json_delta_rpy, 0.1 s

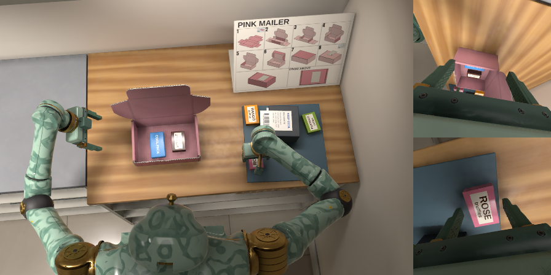R 405 -293 882, -1 0 -100, -3 100 0, 76. L 498 249 1010, 1 -46 -89, 100 1 1, 100. Base. Camera 31 -75 2306, 31 -3 -95, -8 -100 1

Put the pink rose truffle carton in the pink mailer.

{"right": {"position": {"x": 0.3, "y": 0.3, "z": -0.3}}}
